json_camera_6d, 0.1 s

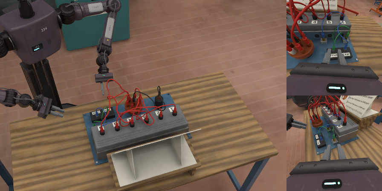R -462 101 1752, 86 35 37, -3 76 -65, 21. L -232 -16 1917, 12 98 -13, -99 11 -10, 21. Base. Camera 1590, 1 -65 -76
{"right": {"position": [-0.462, 0.101, 1.752], "rotation": [0.509, -0.548, -0.664, -0.027, 0.760, -0.649], "gripper": 0.021}, "left": {"position": [-0.232, -0.016, 1.917], "rotation": [0.087, -0.140, -0.986, -0.989, 0.106, -0.103], "gripper": 0.021}, "base": [0.000, 0.000, 0.000]}

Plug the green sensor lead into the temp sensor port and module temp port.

{"right": {"position": [-0.464, 0.099, 1.752], "rotation": [0.509, -0.549, -0.663, -0.029, 0.759, -0.650], "gripper": 0.021}, "left": {"position": [-0.242, -0.067, 1.921], "rotation": [0.086, -0.142, -0.986, -0.989, 0.104, -0.101], "gripper": 0.021}, "base": [0.000, 0.000, 0.000]}
